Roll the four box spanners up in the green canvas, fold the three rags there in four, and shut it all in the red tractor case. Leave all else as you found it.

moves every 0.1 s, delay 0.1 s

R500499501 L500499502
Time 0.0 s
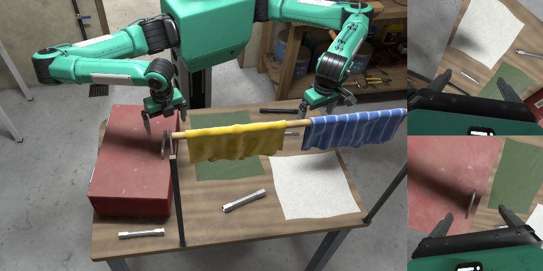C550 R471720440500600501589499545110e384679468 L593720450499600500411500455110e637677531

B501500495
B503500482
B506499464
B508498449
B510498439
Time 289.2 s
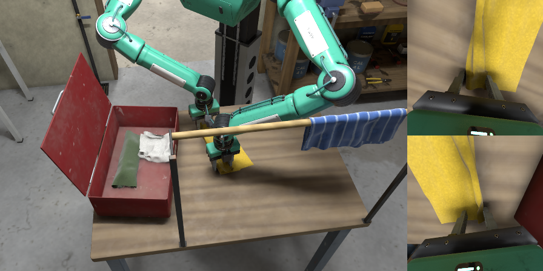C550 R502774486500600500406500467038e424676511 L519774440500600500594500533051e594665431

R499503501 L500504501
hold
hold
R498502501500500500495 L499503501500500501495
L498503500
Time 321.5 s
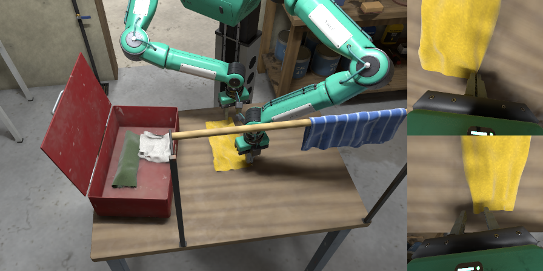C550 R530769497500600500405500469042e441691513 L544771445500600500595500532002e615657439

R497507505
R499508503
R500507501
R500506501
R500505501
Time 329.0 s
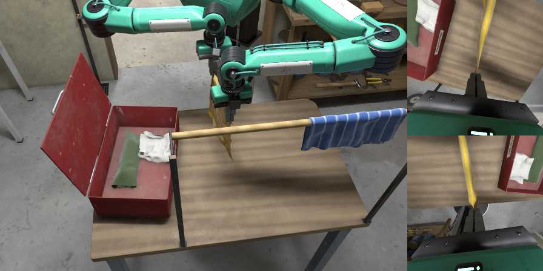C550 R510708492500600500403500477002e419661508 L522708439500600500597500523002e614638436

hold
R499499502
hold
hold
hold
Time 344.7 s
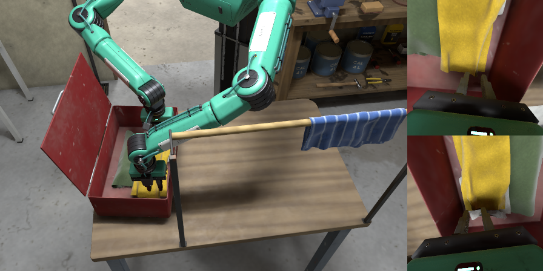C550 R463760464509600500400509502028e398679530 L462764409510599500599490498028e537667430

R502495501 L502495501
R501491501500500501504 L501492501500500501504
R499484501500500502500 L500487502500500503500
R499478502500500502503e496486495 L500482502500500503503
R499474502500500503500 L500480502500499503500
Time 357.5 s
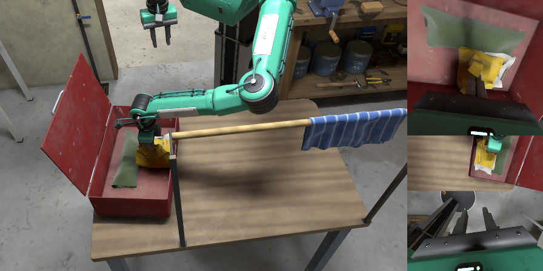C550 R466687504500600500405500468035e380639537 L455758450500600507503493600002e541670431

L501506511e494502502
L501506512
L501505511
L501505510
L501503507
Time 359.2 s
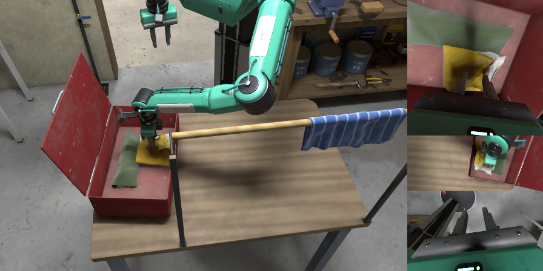C550 R466687504500600500405500468035e380639537 L455762461500600507503493600045e538673432

L501499507
hold
hold
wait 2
L500496501
L500492501499500500496
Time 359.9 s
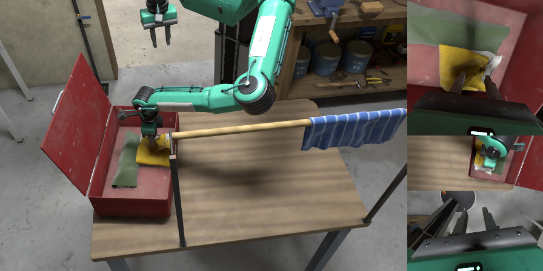C550 R466687504500600500405500468035e380639537 L455762463500600507503493600046e538673433

L500486500
L501483499498500500494
L501483497498500500495
L501486494498500500494
L500492488498500500494
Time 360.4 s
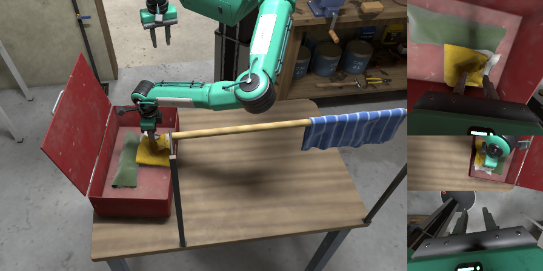C550 R466687504500600500405500468035e380639537 L455755462500600504503496600037e538670431

L500498483499500500494
L501501480499500500494
L501502480499500500494e501496498
L501502480498500500494
L500501481498500500494
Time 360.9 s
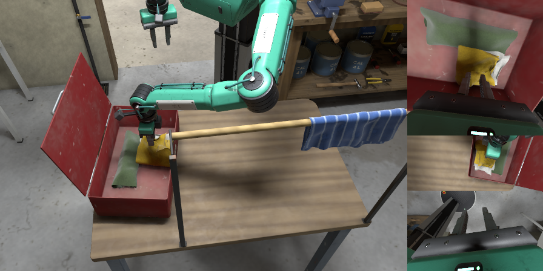C550 R466687504500600500405500468035e380639537 L455754453500600502503498600022e540668430

L500501484499500500494
L501501488499500500494
L501500493499500500495
hold
hold
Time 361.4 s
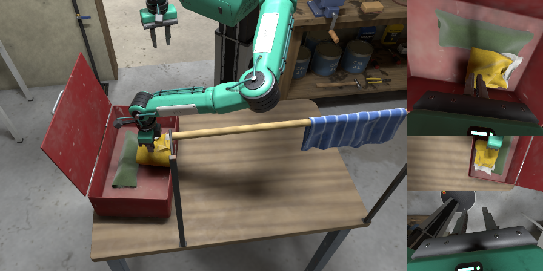C550 R466687504500600500405500468035e380639537 L455755445500600500503500600006e541667429

hold
L502502502
L503506503
L505510504
L506512504500500500504
L507513505500500500504
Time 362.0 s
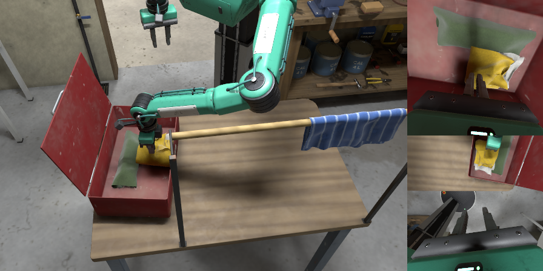C550 R466687504500600500405500468035e380639537 L456758446500600500503500600006e541668430

L507513505500500500497
L505512504
L504511502
L503509502
L503507503
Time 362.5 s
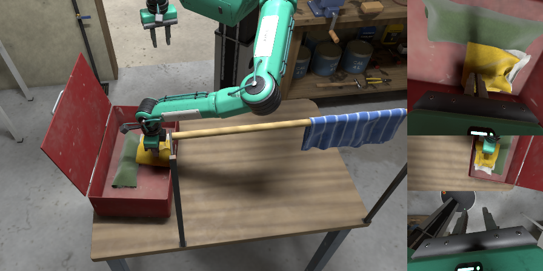C550 R466687504500600500405500468035e380639537 L459765447501600500503500600005e542672431

L503504505
L505502507
L506500508e502500500
L507499509500500500497e502498499
L507499509e502499499
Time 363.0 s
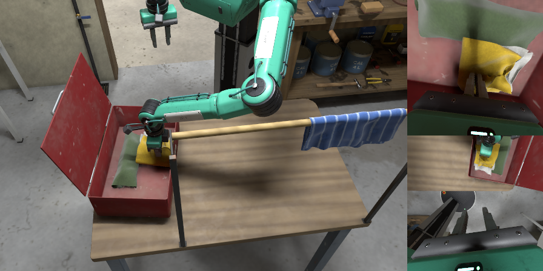C550 R466687504500600500405500468035e380639537 L461767450501600500503500600005e543674431

L507500509500500500505e503501500
L506499509500500500507e503501500
L506499509e503501500
L507498510e503501500
L507497510e502501500
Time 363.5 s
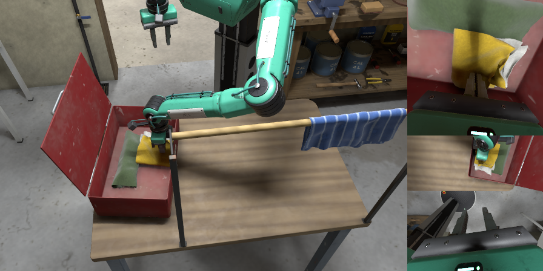C550 R466687504500600500405500468035e380639537 L464767454500600500503500600004e545673431

L507497511e502499499
L506497510e503500499
L506496510e503501500
L507496510e503500500
L506495510
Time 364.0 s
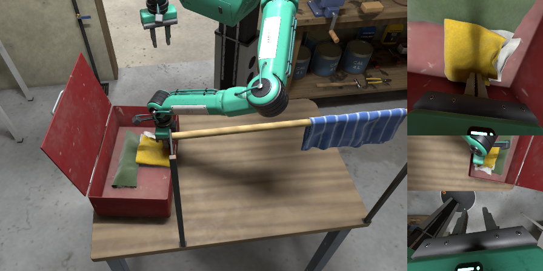C550 R466687504500600500405500468035e380639537 L468766459500600500503500600004e547673430

L505494509
L503490508
L501485505
L499482504
L498482503
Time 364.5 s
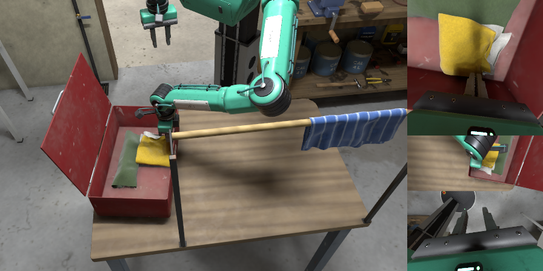C550 R466687504500600500405500468035e380639537 L470762463500600500503500600004e549672430

L499485503
L500490502
L500495502
hold
hold
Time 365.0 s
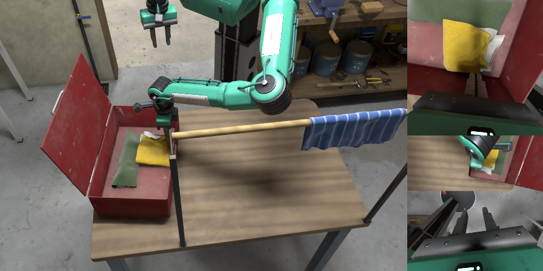C550 R466687504500600500405500468035e380639537 L469755464500600500503500600004e549669429

hold
L498495500500500500504
L496489498500500500509
L491481496
L487475495500500500508e491486497
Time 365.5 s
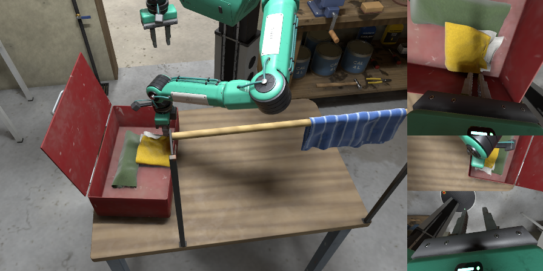C550 R466687504500600500405500468035e380639537 L468753463501600500503500600013e548668429

L485471495e489484497
L485469495500500500507e489483497
L485470495
L487473495
L490479496
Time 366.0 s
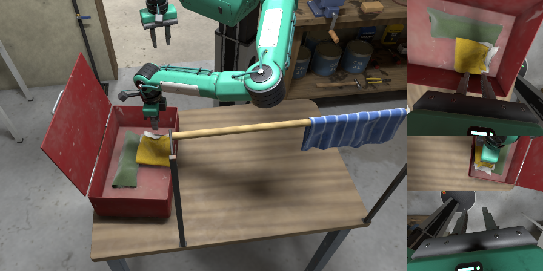C550 R466687504500600500405500468035e380639537 L459738460500600500503500600028e543660427

L494486498
L497493499
L499497501500500500503
hold
L501500501
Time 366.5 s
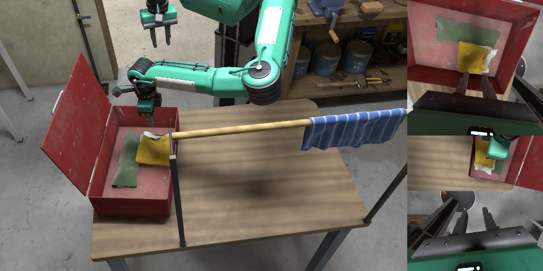C550 R466687504500600500405500468035e380639537 L457733459501600500503500600031e541657427

hold
hold
hold
R499498501 L502494500
R497495502500499500500 L505489499500501500503
R494490502500498500500 L508481497500502501500
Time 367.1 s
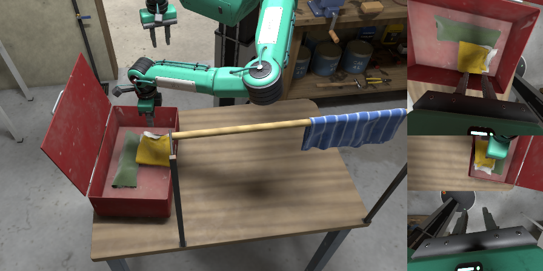C550 R465686504500600500405500468035e380639537 L457732458501600500503500600031e542657427

R491486503499497500500 L511473495499504500503
R487482503500496500500 L515463492499505500500
R485479504500494500500 L517456491500506500504e520473493
R483477504500494501500 L519451490500506500500
R483477504500494501500 L519450490500506499503
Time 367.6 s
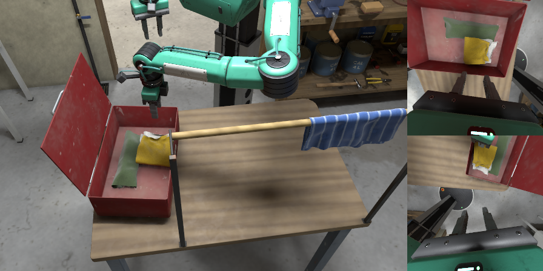C550 R459678505500600500408500461035e376635543 L464714454500600500511500599041e550648424

R483476502500494500500 L518450490500507499500
R483477499500493500503 L516450489501508500503
R484478493500493500500e495478514 L513449489501509500500
R485478488501492500505e497475511 L511448489500510499503
R486478483500491500500e502483503 L509448489500511499500
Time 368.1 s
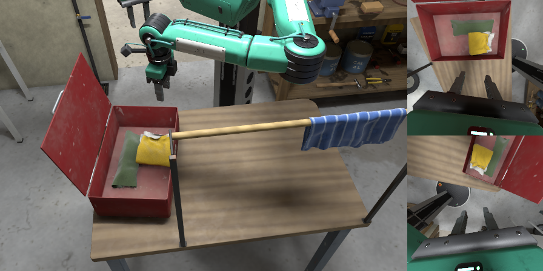C550 R449666504500600500413500450042e372627551 L472687448500600500526500597050e561635422

R487480479500490501504e502491498 L508448488500512500500
R487480476500490501500e504482498 L507448488500512500500
R487480475500489500503e505480498 L507448488500512500504
R488480476500489500500e505487495 L506449489500512500500
R488480476500490500504e506487493 L506453491500511499500e500478504
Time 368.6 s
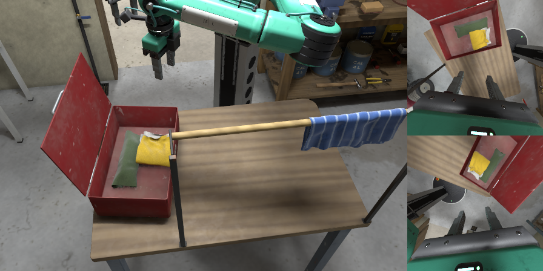C550 R442655491500600500425500434049e374617552 L476660441499600500547500588054e566622423

R487480476500490500500e507488493 L505461493500509499500e501476505
R488480476499490500500e508485494 L503469494499507500500e502476505
R490483479499491500500e507487493 L503480496499504500500e501483505
R491485483499493501503e507486495 L502488499500502500500
R493490488500494501500e506491495 L501495500500501500500
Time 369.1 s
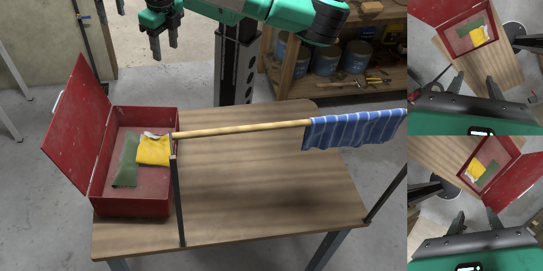C550 R435646478500600500437501422056e377609548 L478644437500600500558500582054e567611426

R496492492500496500500
R498496496
R499498500499499500500
hold
R500499502
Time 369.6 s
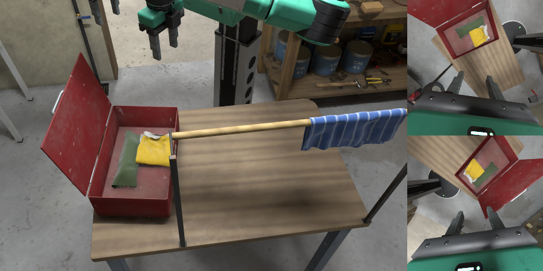C550 R434643475500600500442500419056e379607547 L478643436500600500558500581054e567610426

hold
L501499501
hold
B499502506
B498505516
B496508528
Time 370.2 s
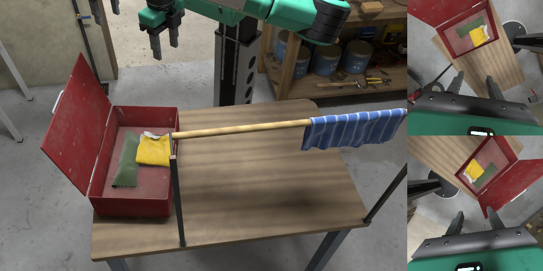C550 R434643474500600500442500418056e379607546 L479643436500600500558500582054e569610426

B494511540
B492515550
B491517559
B489519567
B488520573
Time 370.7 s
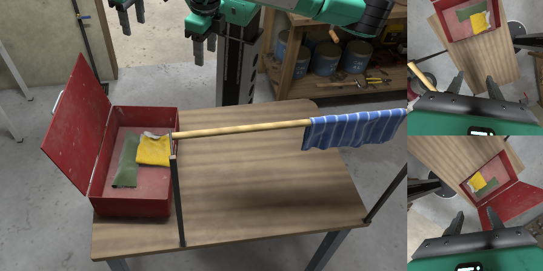C550 R458643461500600500456500410056e392607524 L508643430500600500545500590054e598610434

B488522576
B488523580
B487522579
B487522578
B488521575
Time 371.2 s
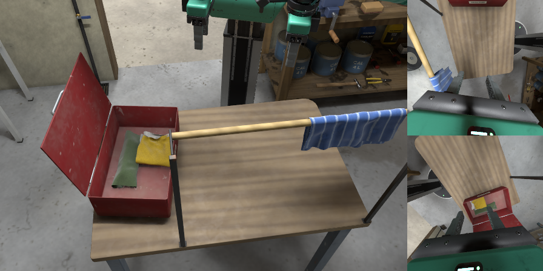C550 R505643447500600500483500402056e425607489 L562643431500600500518500598054e647610461

B489519569
B490517562
B492515554
B494512543
B496510532
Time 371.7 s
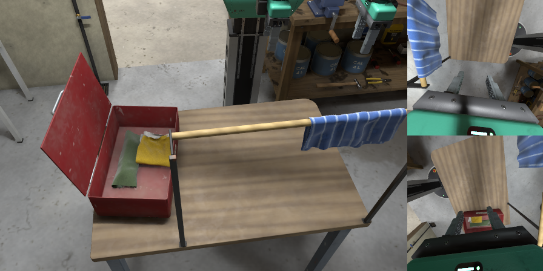C550 R548643446500600500507500400056e459607467 L607643445500600500493500600054e682610494

B497506520
B499503509
hold
hold
hold
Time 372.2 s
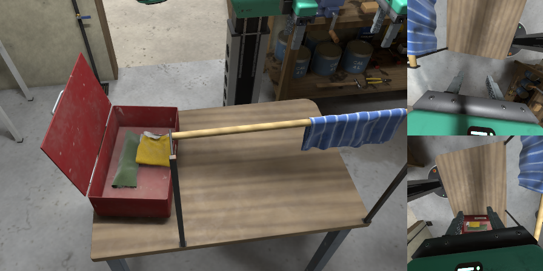C550 R559643447500600500514500401056e470607462 L618643450500600500487500599054e690610504

hold
hold
R501499498 L500499498
R501499492 L498499493
R502499483 L498499485
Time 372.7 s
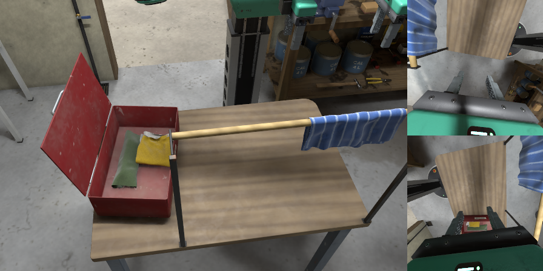C550 R559643447500600500514500401056e470607462 L618643450500600500487500599054e690610504

R505499476500500500497 L498499477
R508499468 L498499469
R509498462 L498499464500500500497
R510498458 L497498461e477498482
R510498457499499500500 L497498460499499500500e475497482
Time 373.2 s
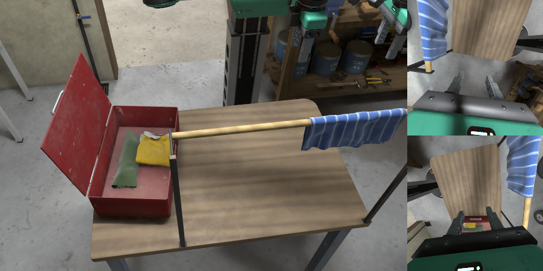C550 R563643432500600500513500401053e477608460 L617643436500600501487499599051e683611497

R509498458 L497498461e473498481
R509499459499500500496 L498500463e472501481
R508502463 L498502466e473502483
R508504466 L499504468499500500497e474502485
R506506470 L500506472e476504486
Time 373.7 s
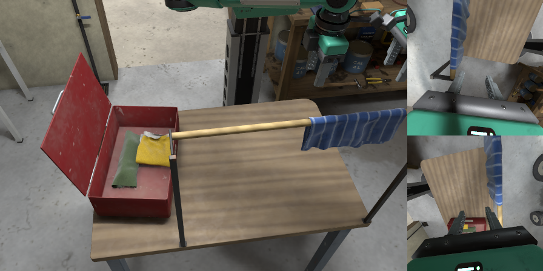C550 R568643409499600501514501401049e491609458 L617643415500600501486499599051e670610488

R505509474 L501508476
R504509479 L501509481
R503507483499499499497 L501508485
R502505488 L500505489
R501504493 L500503493
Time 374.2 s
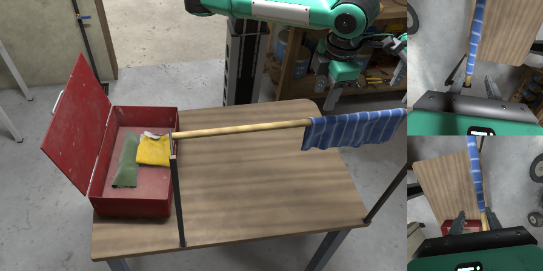C550 R571648395500600500514500401046e503611457 L617648402500600501486499599048e661612483

R500501497 L499501498
R499500500
hold
L499499501500500500497
L499499501500500500497
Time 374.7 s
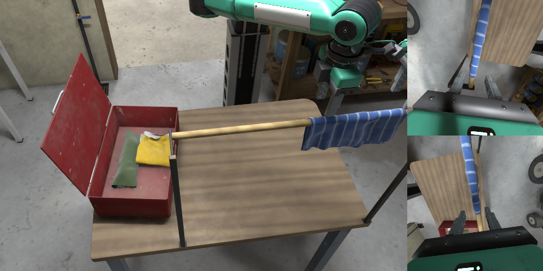C550 R571649393500600500515500401046e505612457 L617649400500600500486500599048e659612482

R499499501
L500499501
hold
hold
hold
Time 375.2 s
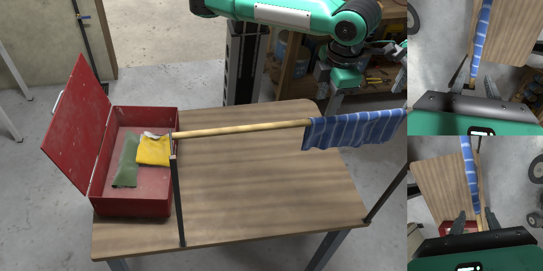C550 R571649393500600500515500401046e505612457 L618649399500600500486500599045e659613481

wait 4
R500500503 L500500503
hold
hold
hold
R498503501 L499502501
R498507500 L498507501
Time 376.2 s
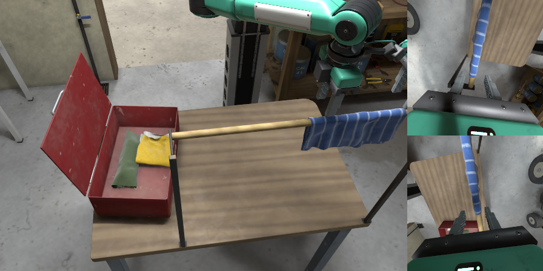C550 R571649393500600500515500401046e505612457 L618649400500600500486500599045e659613482

R498512499 L498512501
R499515499 L499516500
R499517500 L500518500
R499516501 L499518501
R498516501 L499517502e500507499
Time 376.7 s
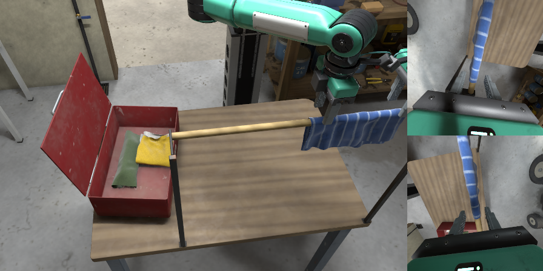C550 R571656392500600500515500401046e504615456 L617657399500600500486500599045e660617481

R498515502 L499517502
R499515502 L500517502
R500515501 L500517501
R500512500 L500513499
R500508499 L500509498
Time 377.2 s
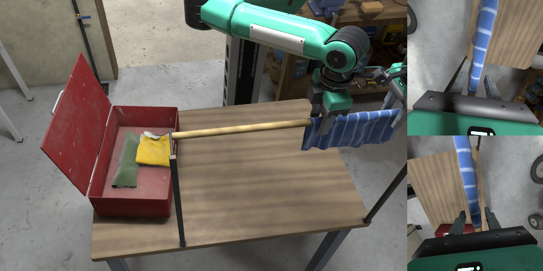C550 R571665392500600500515500401046e503620455 L617666399500600500486500599045e662621481

R500503497 L500504497
R500501496 L500501497
R500499497 L500499497
R499499498 L500499498
R499499499 L499498499
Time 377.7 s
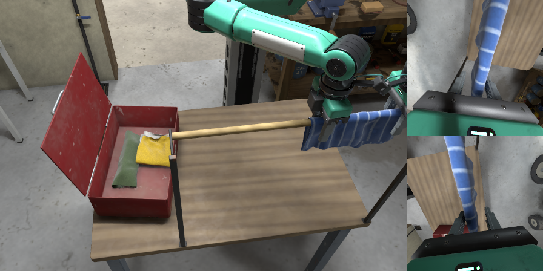C550 R571668389500600500515500401046e505621455 L618669397500600500486500599045e660622480

R500499500 L499499499
R500499500
R499499501
hold
hold
